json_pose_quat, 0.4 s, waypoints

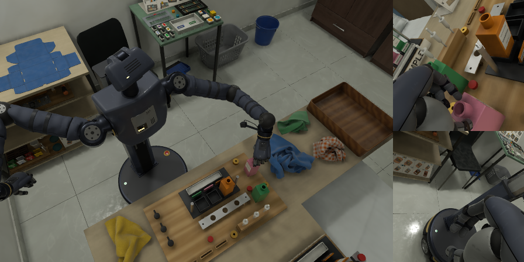R 30 -559 1020, 1 0 -100, -71 70 0, 20, tips 14 29 124, 23 65 125, 6 64 125, -10 40 66, -21 39 60. L 564 312 945, 0 1 -100, -65 76 1, 18, tips 15 -24 124, 16 -71 125, 6 -43 74, -10 -40 66, -21 -39 60. Base. Camera 787 -288 2056, -41 37 -83, 66 75 1
{"right": {"position": [0.030, -0.559, 1.020], "rotation": [0.003, -0.384, 0.923, -0.001], "gripper": 0.020, "thumb": [0.014, 0.029, 0.124], "index": [0.023, 0.065, 0.125], "middle": [0.006, 0.064, 0.125], "ring": [-0.010, 0.040, 0.066], "little": [-0.021, 0.039, 0.060]}, "left": {"position": [0.564, 0.312, 0.945], "rotation": [0.001, -0.347, 0.938, 0.003], "gripper": 0.018, "thumb": [0.015, -0.024, 0.124], "index": [0.016, -0.071, 0.125], "middle": [0.006, -0.043, 0.074], "ring": [-0.010, -0.040, 0.066], "little": [-0.021, -0.039, 0.060]}, "base": [0.000, 0.000, 0.000]}

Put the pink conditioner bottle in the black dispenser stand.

{"right": {"position": [0.029, -0.559, 1.020], "rotation": [0.003, -0.384, 0.923, 0.000]}, "left": {"position": [0.564, 0.312, 0.942], "rotation": [0.002, -0.347, 0.938, 0.003], "gripper": 0.008, "thumb": [0.015, -0.031, 0.124], "index": [0.016, -0.064, 0.125], "middle": [0.006, -0.044, 0.075], "ring": [-0.010, -0.040, 0.067]}}
